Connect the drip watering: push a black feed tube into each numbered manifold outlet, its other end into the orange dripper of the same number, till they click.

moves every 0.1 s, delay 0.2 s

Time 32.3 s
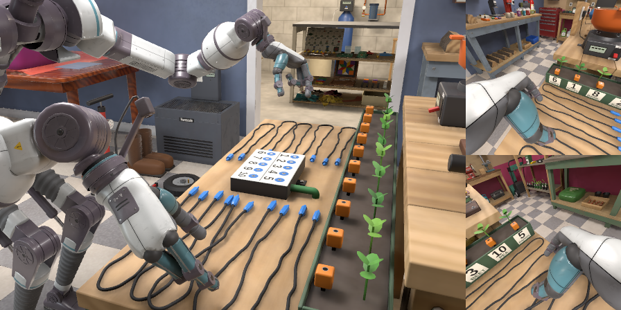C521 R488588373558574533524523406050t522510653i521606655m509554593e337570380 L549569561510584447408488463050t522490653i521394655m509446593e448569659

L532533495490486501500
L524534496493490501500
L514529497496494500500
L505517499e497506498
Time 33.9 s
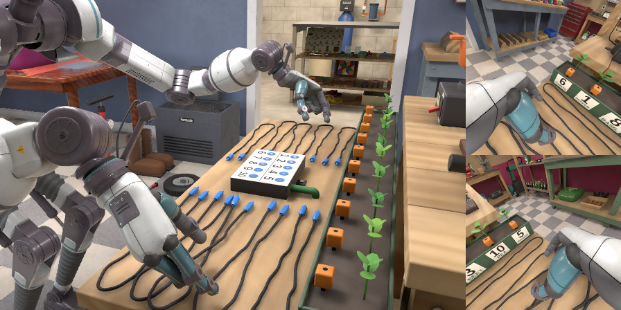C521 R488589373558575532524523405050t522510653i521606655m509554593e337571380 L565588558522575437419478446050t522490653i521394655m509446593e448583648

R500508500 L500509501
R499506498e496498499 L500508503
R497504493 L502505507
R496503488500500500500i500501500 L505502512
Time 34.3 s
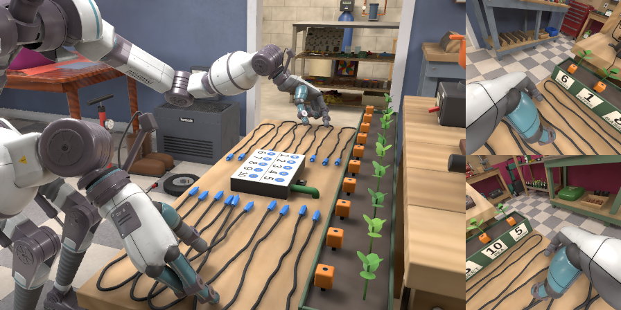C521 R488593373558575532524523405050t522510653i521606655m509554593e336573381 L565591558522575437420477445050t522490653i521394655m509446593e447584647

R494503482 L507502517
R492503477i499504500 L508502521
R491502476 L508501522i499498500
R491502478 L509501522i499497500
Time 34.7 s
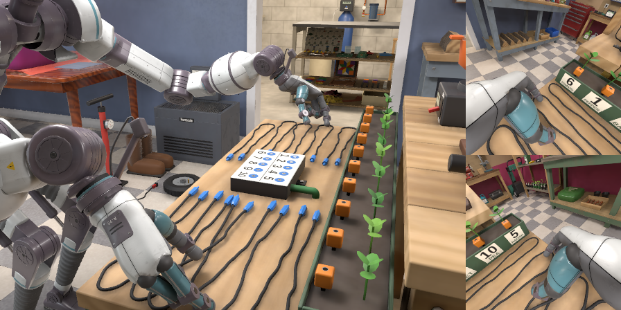C521 R486593367559574532524522405049t522510653i522603655m509554593e334571380 L567592564522575437420477445049t522490653i522396655m509446593e446584650

R492502479i498505499 L508501520
R493502480 L507501518e498493509
R495500486i499503499 L505500513
R496499492i501500500 L503499508i500500499
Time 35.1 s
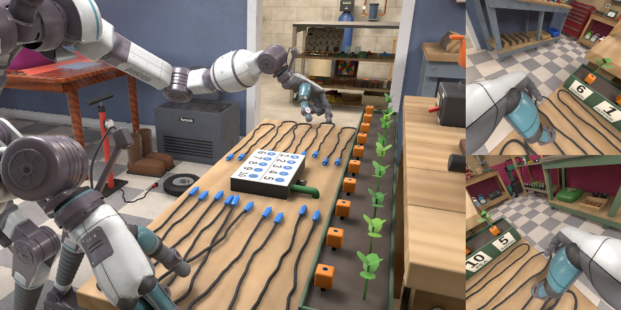C521 R482594358558575532524522406051t522510653i521607654m509554593e331568379 L571592573521575437420477445050t522490653i521394655m509446593e444582653

R499495498i501498500 L501495502i500501500
R501490502i501498501e501494497 L500489498
R503480506 L498480493
R503474508 L496475491
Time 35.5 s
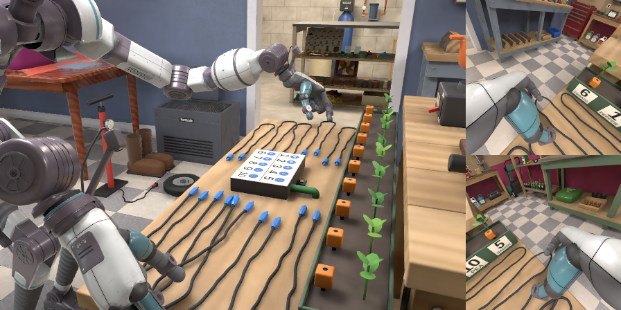C521 R481592356558574532524523406051t522510653i521607654m509554593e329567378 L572591576522575437420477445050t522490653i521394654m509446593e444580655

R502481506 L497481494
hold
hold
R500501500 L501500499
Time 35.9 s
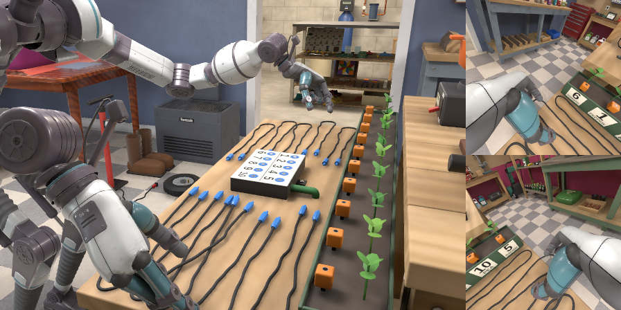C521 R482584358558575532524522405050t522510653i522607655m509554593e331565377 L571583573522575437420477445050t522490653i521394655m509446593e447578654

L500501499
L500509499
L501518499
L501522499
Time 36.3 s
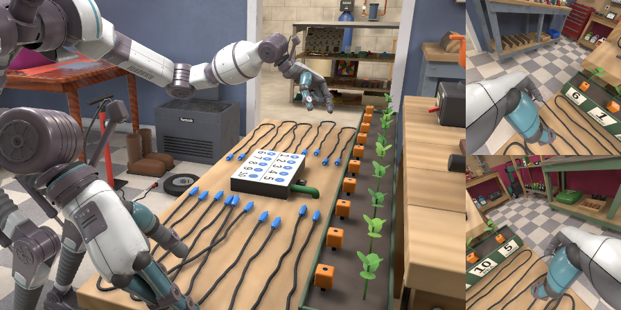C521 R482584358558575532524522405050t522510653i522607655m509554593e331565377 L571584573522575437420477445050t522490653i521394655m509446593e447578654

L500521500e495504502
L501515502
L501509505
L503504508
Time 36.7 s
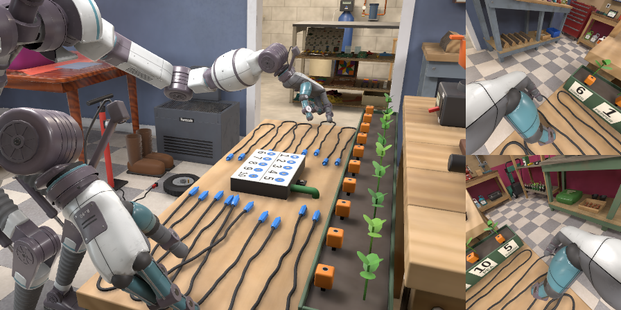C521 R482584358558575532524522405050t522510653i522607655m509554593e331565377 L571592573521575437420477445050t522490653i521394655m509446593e445581654

L505502512
L505501514
L504499514
L502492507
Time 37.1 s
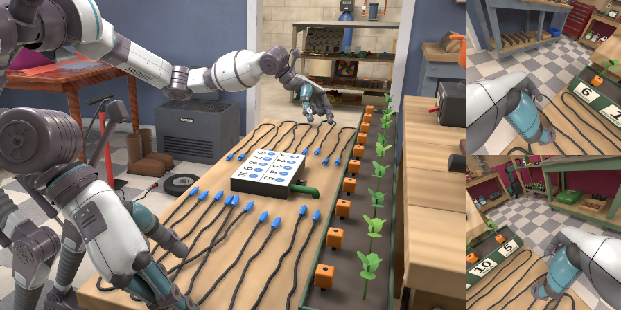C521 R482584358558575532524522405050t522510653i522607655m509554593e331565377 L573594577522575437420477445050t522490653i521394655m509446593e444580655

L500483499
L499474494
L498471495
L499480497
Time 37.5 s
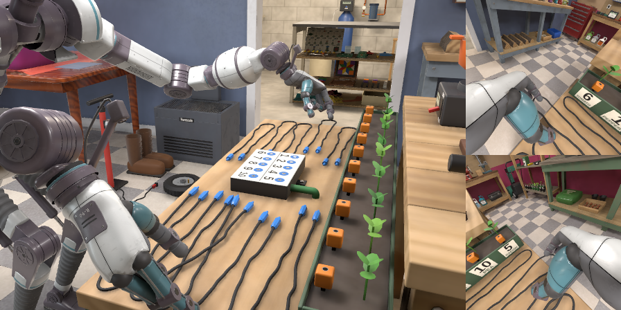C521 R482584358558575532524522405050t522510653i522607655m509554593e331565377 L573589579522575437420477445050t522490653i521394655m509446593e444579656

hold
hold
hold
R505490508 L494488496
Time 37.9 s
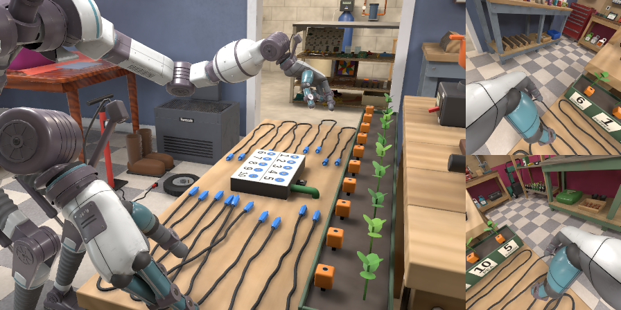C521 R482584358558575532524522405050t522510653i522607655m509554593e331565377 L573583578522575437420477445050t522490653i521394655m509446593e447576655

R512482519500499500500 L486476492500501500500
R521483531500496500500 L475472487501504498500e497490511
R527491541500492500500 L465476483501509497500
R530497545500488500500e530508507 L461479480501513496500
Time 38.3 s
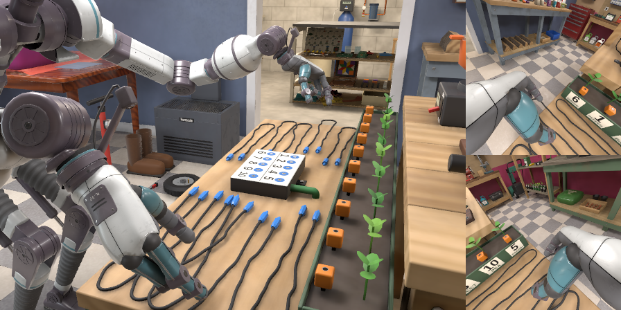C521 R485580363558575533525522406050t522510653i522607655m509554593e334565377 L569576575521575437419478446050t522490653i521394655m509446593e447575656

R531500545500485500500e530507507 L461481479501516496500
R531500544500483500500e531506508 L463482480501518495500
R531500545500482500500e532507510 L464484482501518495500
R531499545500482499500e534505511 L466484483500518495500
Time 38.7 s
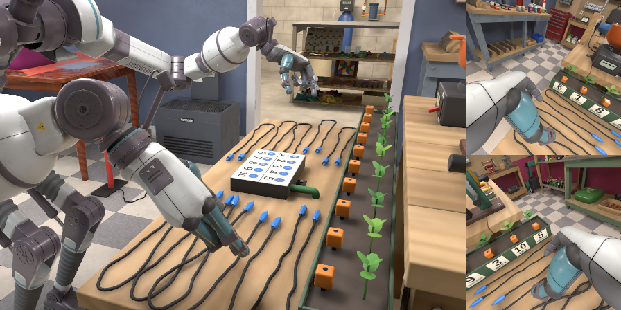C521 R498578383550575543542522412050t522510653i522607655m509554593e347568380 L552567567514575435409485462050t522490653i521394655m509446593e443572663

R531500546500481499500 L466485483500518495500
R531500545500482500500 L465484481501518495500
R531501545501483500500 L463483480501518495500
R530506544501485500500 L461482479500516495500
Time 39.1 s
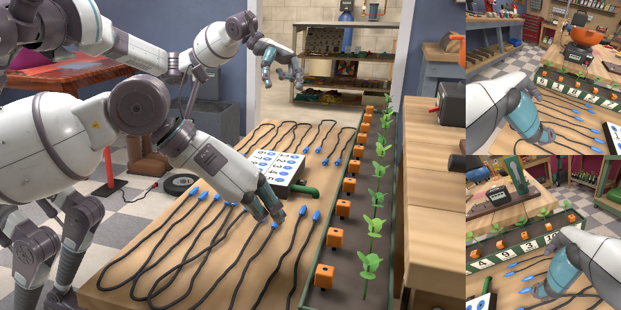C521 R511578403537575555565522427050t522510653i522607655m509554593e362571385 L537560559504576435401493486050t522490653i521394655m509446593e438568669

R528512541500488499500e531505517 L461482479500514495500
R520518529500493499500 L467485483500510497500
R511523516500497500500 L474488487500506499500
R504517506500499500500 L485493492
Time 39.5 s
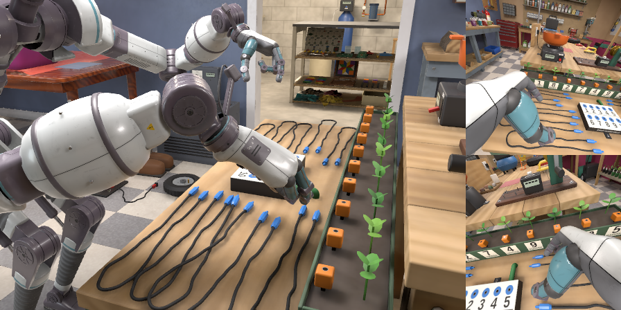C521 R523582421524575562578522442050t522510653i522607655m509554593e378572392 L520553551496577436400501507050t522490653i521394655m509446593e437566672

hold
hold
hold
R503505507
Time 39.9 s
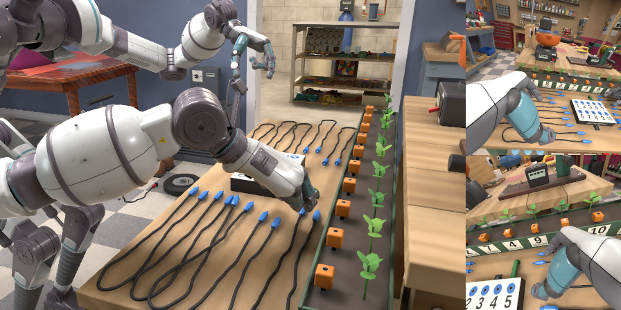C521 R525587424523575562579523443050t522510653i522607655m509554593e380575395 L514550548494577436401501511050t522490653i521394655m509446593e437565673

R507510514
R506513513
R503511506
R500510501
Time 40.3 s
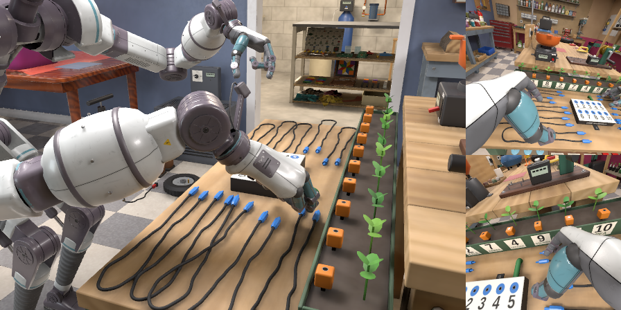C521 R526590428523575562579522443050t522510653i522607655m509554593e381576396 L515550548494577436401501511050t522490653i521394655m509446593e437565673

R500508500
R500506500
hold
Ri498501499
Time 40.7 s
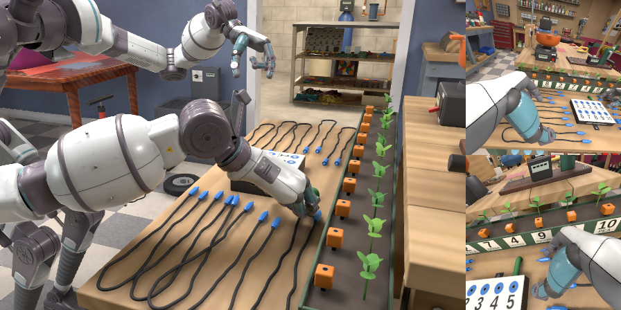C521 R527593428524575562579522443050t522510653i522606655m509554593e381578398 L514550548494577436401501511050t522490653i521394655m509446593e437565673

hold
hold
R499502501i498501500
R499500500
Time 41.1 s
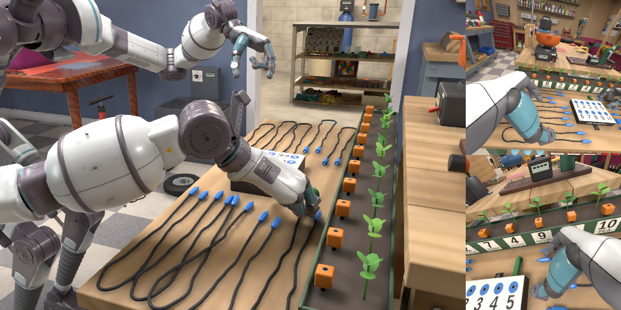C521 R527593428524575562580521443050t522509653i522606654m509554593e381578398 L515550548494577436401501511050t522490653i521394655m509446593e437565673

R496500500501498501500
R492500500501496501500
R488500500500491501500i499500500
R486501500500488500500
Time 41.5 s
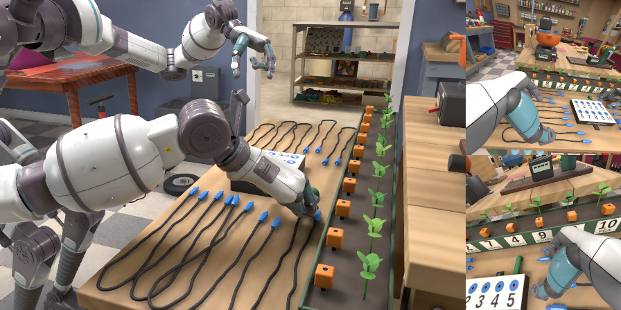C521 R526593428523574563581522445051t522509653i521607654m509554593e381578397 L515551548494577436401501511050t522490653i521394655m509446593e437565673

R487501500501488500500
R489501500501491501500
R493501500500495501500i500499500e497496496
hold
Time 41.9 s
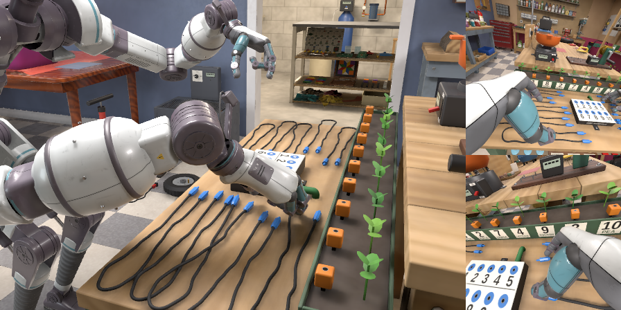C521 R520593429513574566588522458051t522509653i520607654m509554593e378578396 L515550548494577436401501511050t522490653i521394655m509446593e437565673

hold
hold
R504492497t500503499i501496498
R508485494500500500500t500506494i501492492
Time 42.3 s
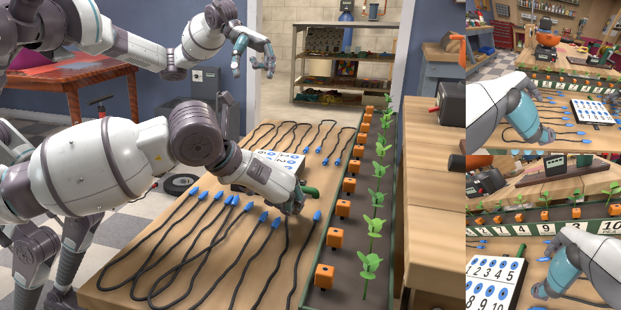C521 R518593429511575566589522460051t522509653i521607654m509554593e377577394 L515550548494577436401501511050t522490653i521394655m509446593e437565673

R510489492498498495500t501510486i502491487
R509500492496496490500t502511482i503491484
R506506493495496488500i503492489
R505506495495496487500t501507494i502491495
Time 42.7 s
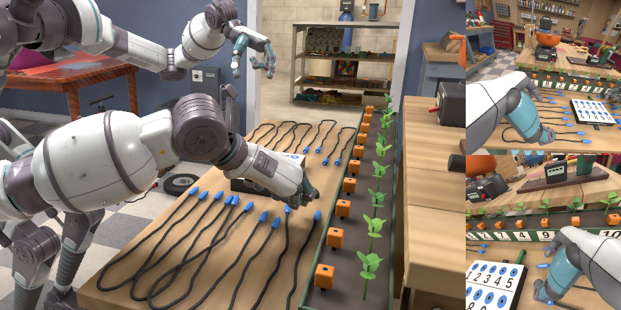C521 R522589426513575564591517462035t523519643i523596643m509554593e379575395 L515551548494577436401501511050t522490653i521394655m509446593e437565673

R505510496497497490500t500505498i500497499
R505513496498498494500t500504499i500496500
R504509497t500505500i500497500
Rt501500499i501495499m500500499
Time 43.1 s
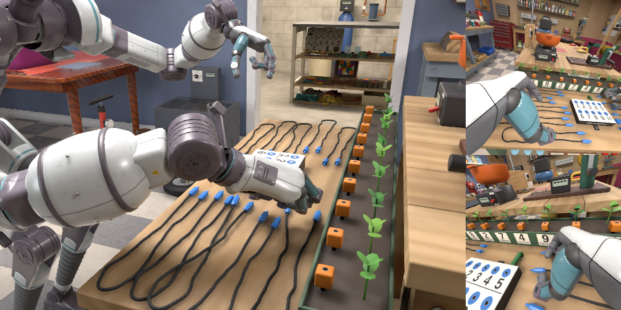C521 R524592424521576561594500467023t524528633i525587635m509554593e376579396 L515550548494577436401501511050t522490653i521394655m509446593e437565673

Rt500499500i500499500m499500500
Rt500502500i500499500m499500500
R499499500500501500500t500502499i500497499m500500499
R499492501500503500500t500501500i500500501m501500500
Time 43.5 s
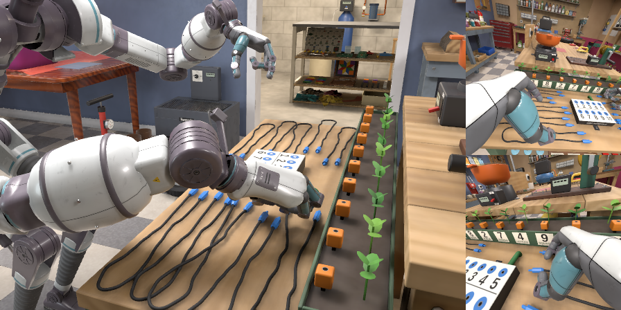C521 R525594423522577561594499467019t524529633i526584635m508554593e376580396 L515550548494577436401501511050t522490653i521394655m509446593e437565673

R498486501500505500500t500501500i500501500
R497490501500510500500t500502501m500500501
R497499502500516500500e489504497
R498504502500518500500t500501500
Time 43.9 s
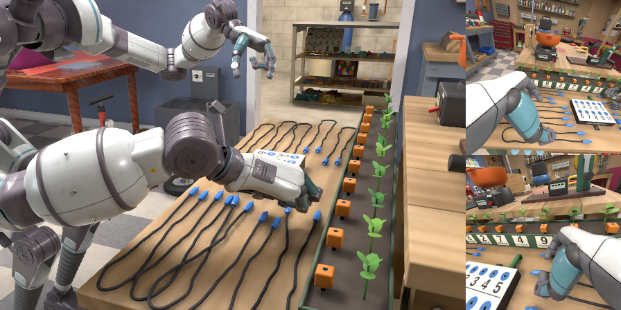C521 R525590423526577559592499462017t524532633i526583635m509554593e375580396 L515551548494577436401501511050t522490653i521394655m509446593e437565673

R498505502500517500500
R498508501500514500500
R498509501500510500500
R499507501
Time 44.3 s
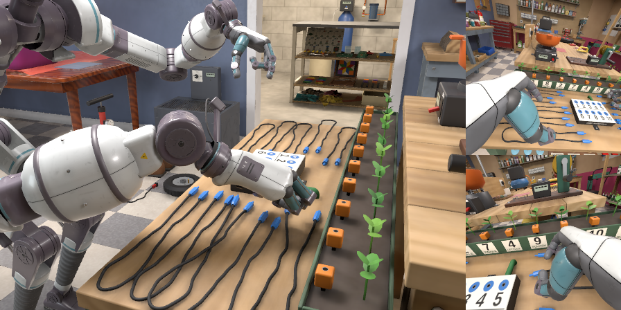C521 R524592424540576551580499440016t524533633i526584635m508554593e371583396 L515551548494577436401501511050t522490653i521394655m509446593e437565673

hold
hold
hold
R506504507
R511509512500501501500
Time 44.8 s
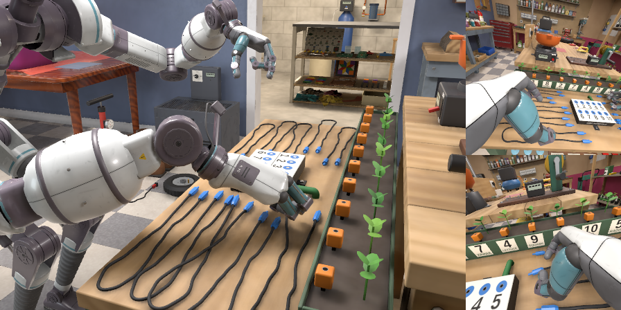C521 R524594424543576549576499435016t524533633i526584635m508554593e370586397 L515551548494577436401501511050t522490653i521394655m509446593e437565673

R509512511
R504511505499500500500
R501510501
R500508500
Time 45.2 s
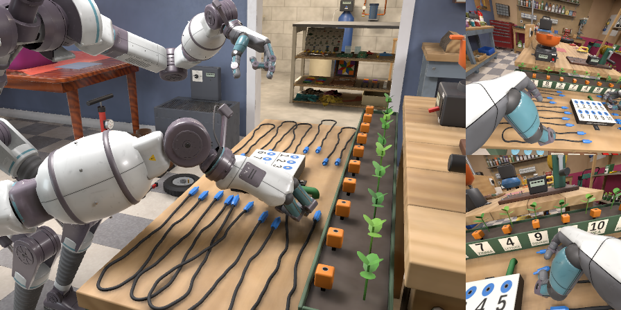C521 R527597427542577548575500434016t524533633i526584635m508554593e373587400 L515551548494577436401501511050t522490653i521394655m509446593e437565673

R500505500
hold
hold
hold
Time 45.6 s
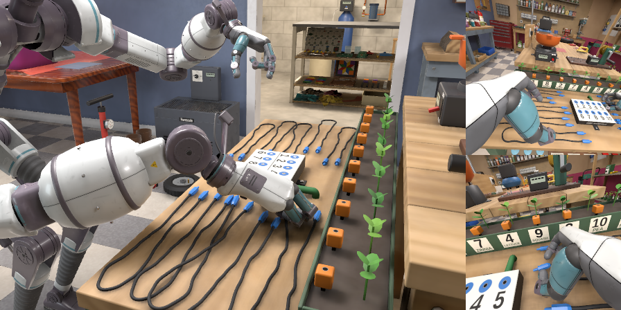C521 R527600428542577548576499435015t525533633i526584635m508554593e373589401 L515550548494577436401501511050t522490653i521394655m509446593e437565673

hold
R501501499500494500500
R501501498500488500500t499503500i500496500e500487490
R500500498500486500500t499504500
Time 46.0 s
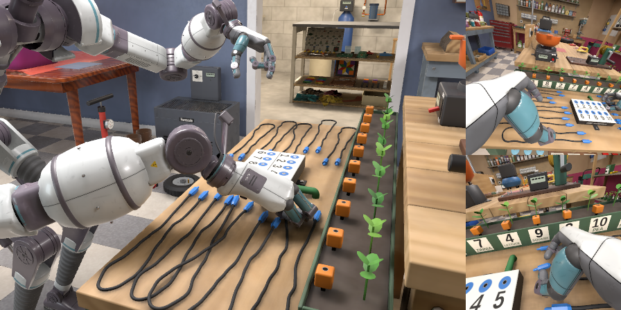C521 R527600428542577548576499435015t525533633i526584635m508554593e373589401 L515550548494577436401501511050t522490653i521394655m509446593e437565673

R500499498501487500500i500496500
R500500498501491500500i500496500
R500502498t500502500i501496500
Ri501495500
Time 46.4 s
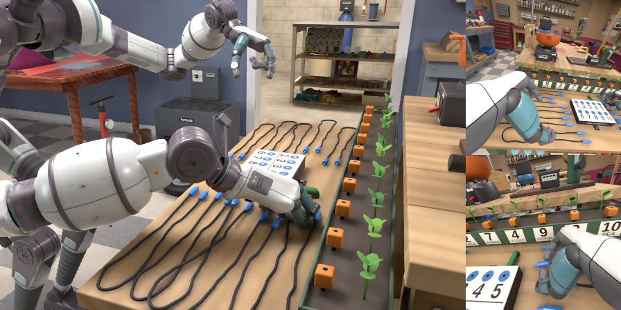C521 R527600428533577555586500449010t524537633i526580635m508554593e374584398 L515550548494577436401501511050t522490653i521394655m509446593e437565673

R500502500t500502500i501495500
Rt499503500i499501500
Rt499503500i499503500
Rt499504500
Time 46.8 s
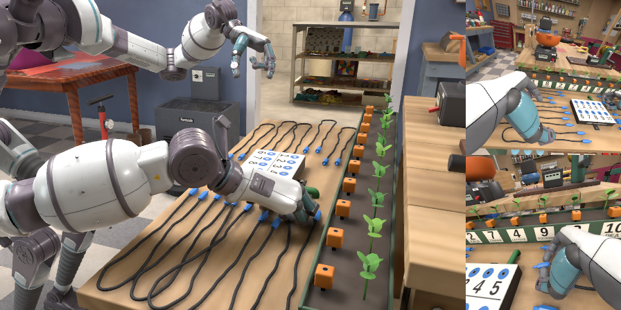C521 R527600427531577556588500452005t525539633i527575635m508554593e374583397 L515550548494577436401501511050t522490653i521394655m509446593e437565673

Rt499504500
R500499500t499504500
R500497500
R501494500t500503500
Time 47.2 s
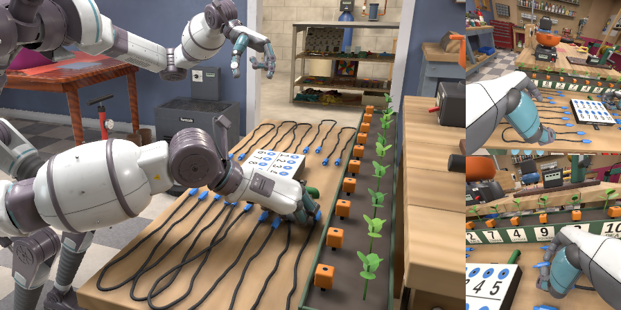C521 R527600427531577556588500452003t525542633i526577635m508554593e374583397 L515550548494577436401501511050t522490653i521394655m509446593e437565673

R500491500
R500489500t500502500
R500489500t500502500
R500489500t500503500
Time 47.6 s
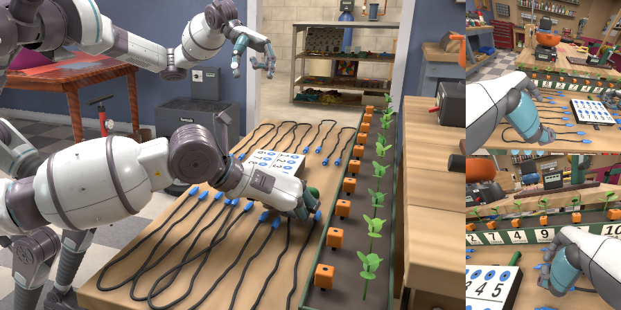C521 R527598427531577556588500452000t524546633i526577635m508554593e374582397 L515551548494577436401501511050t522490653i521394655m509446593e437565673

R500490500
R500493500t500503500
hold
Rt500499500i500498500m500500499
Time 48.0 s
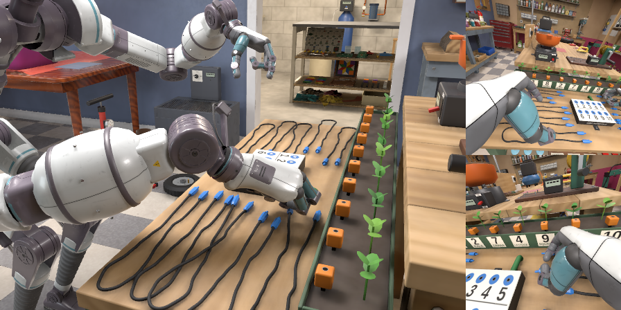C521 R527593427531577556588500452000t524549633i526577635m508554593e375581396 L515551548494577436401501511050t522490653i521394655m509446593e437565673

Rt501502498i501495498m500500497
Rt500501500i500497500m500499500
Ri501496501m500500501
Ri500497501
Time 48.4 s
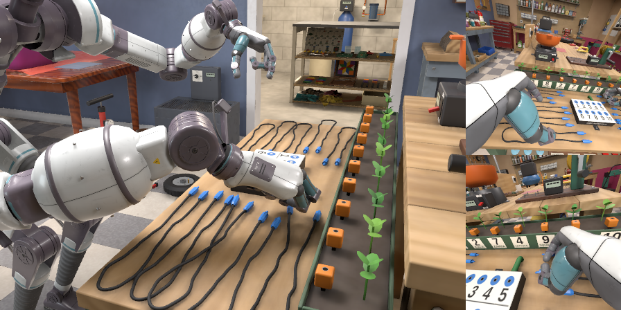C521 R527593427531577556588500452000t524550632i527575635m509554592e375581396 L515551548494577436401501511050t522490653i521394655m509446593e437565673

Rt500494500i500498500
R499495498500501500500t500490501i500503500
R496489496t500488500i499507500
R495490496500506500500t500488501i499510500
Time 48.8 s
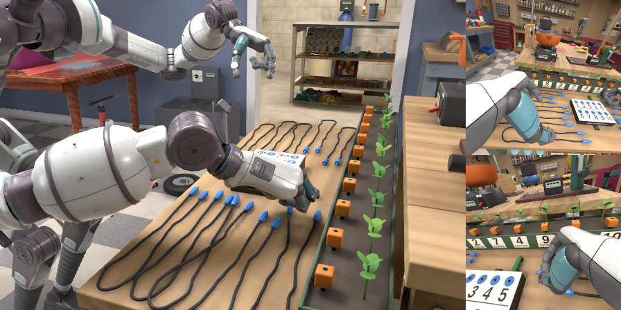C521 R527593427531577556588500452000t524550633i527572635m509554593e375581396 L515551548494577436401501511050t522490653i521394655m509446593e437565673

R496498498500512500500t500491500i499509500
R498504500500516500500e494508503
R499505500500516500500
R498504500499516500500
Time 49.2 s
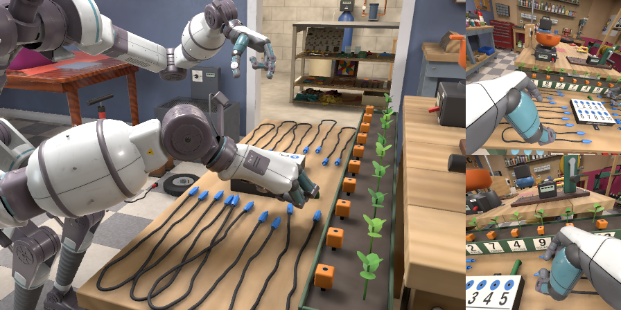C521 R525589426536577553583500444012t524535634i526582635m509554593e373581396 L515550548494577436401501511050t522490653i521394655m509446593e437565673

R498504500499516500500
R498507499500513500500
R498510498500509500500
R498508498499505500500
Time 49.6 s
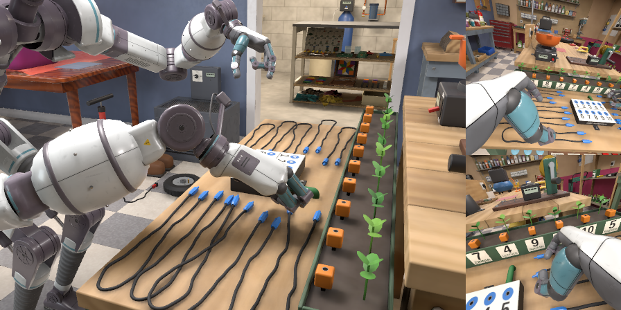C521 R525591425548577543567499426015t524533633i526584635m509554593e373586399 L515551548494577436401501511050t522490653i521394655m509446593e437565673

hold
hold
hold
hold
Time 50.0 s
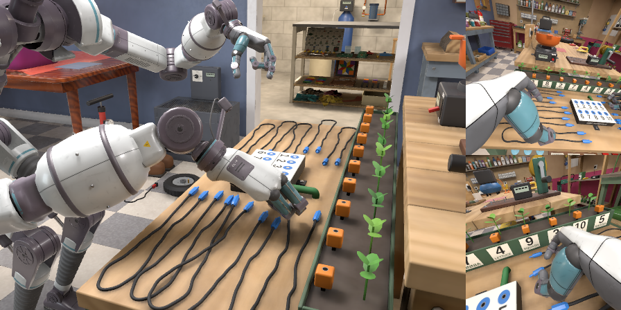C521 R525594424552577538560498420015t524533633i526584635m509554593e372589401 L515551548494577436401501511050t522490653i521394655m509446593e437565673

hold
R506505505501500500500
R512510510
R511512509
R505511504
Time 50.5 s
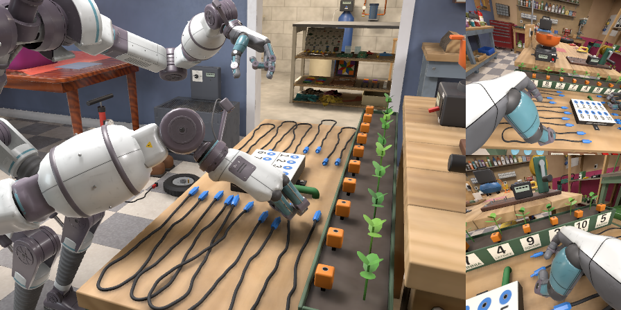C521 R526595425552576539561499420015t524533633i526584635m509554593e373589402 L514550548494577436401501511050t522490653i521394655m509446593e437565673

R500511500
R499509500
R500505500
hold
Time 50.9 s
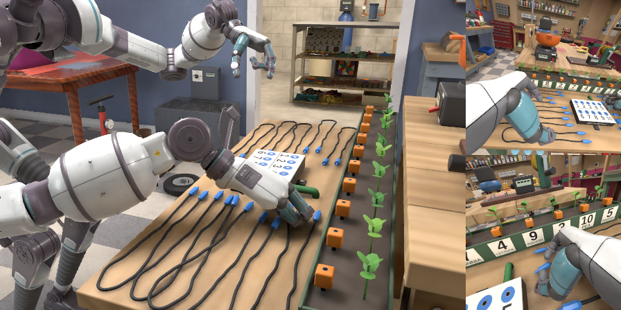C521 R528600427552576539561499420015t524533633i526584635m509554593e375591404 L515550548494577436401501511050t522490653i521394655m509446593e437565673

hold
Rt499499501
R500503500500499500500t499501501i500498500
R501502500500495500500t499505500i500495500e498494493
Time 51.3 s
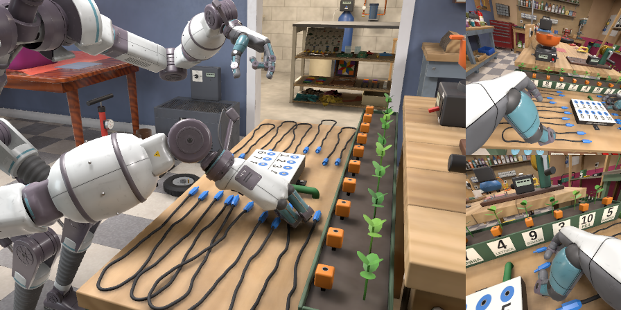C521 R528600427552576538561499420015t525533633i526584635m509554593e374592405 L515550548494577436401501511050t522490653i521394655m509446593e437565673

R501502499500490500500i500495500
R501501497500487500500i500495500
R500500497501488500500i501495500
R500502497501492500500i501495500
